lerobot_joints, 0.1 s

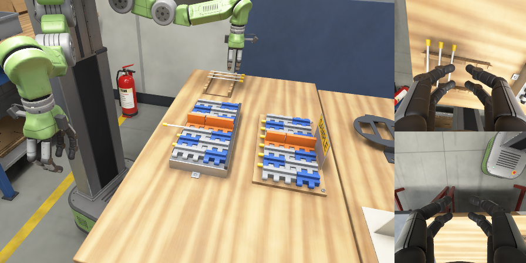R joints 47 -25 76 61 121 146 -30, 343 -474 972, 0 0 -100, -25 97 0, 31, tips 19 -24 147, 18 24 147, -18 23 147, -18 -24 146. L joints 22 -18 82 39 133 130 -136, 471 355 956, 0 -1 -100, 40 -91 0, 19, tips 19 17 146, 18 -18 146, -18 -17 147, -18 17 146. Torso joints 788. Base. Camera 877 -775 1434, -37 73 -58, 88 47 3
{"right_j1.pos": 46.5, "right_j2.pos": -24.8, "right_j3.pos": 76.0, "right_j4.pos": 60.7, "right_j5.pos": 121.5, "right_j6.pos": 145.8, "right_j7.pos": -29.5, "right_grip.pos": 25, "right_thumb_x.pos": 18.5, "right_thumb_y.pos": -23.6, "right_thumb_z.pos": 146.7, "right_index_x.pos": 18.4, "right_index_y.pos": 23.7, "right_index_z.pos": 146.5, "right_middle_x.pos": -18.4, "right_middle_y.pos": 23.3, "right_middle_z.pos": 146.6, "right_ring_x.pos": -18.4, "right_ring_y.pos": -24.0, "right_ring_z.pos": 146.4, "left_j1.pos": 22.2, "left_j2.pos": -17.5, "left_j3.pos": 81.8, "left_j4.pos": 39.2, "left_j5.pos": 133.0, "left_j6.pos": 130.4, "left_j7.pos": -135.7, "left_grip.pos": 15, "left_thumb_x.pos": 18.5, "left_thumb_y.pos": 17.3, "left_thumb_z.pos": 146.3, "left_index_x.pos": 18.4, "left_index_y.pos": -17.9, "left_index_z.pos": 146.3, "left_middle_x.pos": -18.4, "left_middle_y.pos": -17.2, "left_middle_z.pos": 146.8, "left_ring_x.pos": -18.4, "left_ring_y.pos": 17.1, "left_ring_z.pos": 146.2, "t1.pos": 787.7, "forward.pos": 0.0, "left.pos": 0.0, "turn_left.pos": 0.0}

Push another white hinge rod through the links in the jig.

{"right_j1.pos": 46.5, "right_j2.pos": -24.8, "right_j3.pos": 76.0, "right_j4.pos": 60.7, "right_j5.pos": 121.5, "right_j6.pos": 145.8, "right_j7.pos": -29.5, "right_grip.pos": 24, "right_thumb_x.pos": 18.5, "right_thumb_y.pos": -23.6, "right_thumb_z.pos": 146.8, "right_index_x.pos": 18.4, "right_index_y.pos": 23.2, "right_index_z.pos": 146.4, "right_middle_x.pos": -18.4, "right_middle_y.pos": 23.3, "right_middle_z.pos": 146.5, "right_ring_x.pos": -18.4, "right_ring_y.pos": -23.4, "right_ring_z.pos": 146.7, "left_j1.pos": 24.6, "left_j2.pos": -14.8, "left_j3.pos": 77.5, "left_j4.pos": 37.4, "left_j5.pos": 136.4, "left_j6.pos": 124.4, "left_j7.pos": -142.8, "left_grip.pos": 15, "left_thumb_x.pos": 18.5, "left_thumb_y.pos": 17.3, "left_thumb_z.pos": 146.2, "left_index_x.pos": 18.4, "left_index_y.pos": -18.0, "left_index_z.pos": 146.3, "left_middle_x.pos": -18.4, "left_middle_y.pos": -17.0, "left_middle_z.pos": 146.8, "left_ring_x.pos": -18.4, "left_ring_y.pos": 17.2, "left_ring_z.pos": 146.2, "t1.pos": 787.4, "forward.pos": 0.1, "left.pos": 0.0, "turn_left.pos": 0.0}
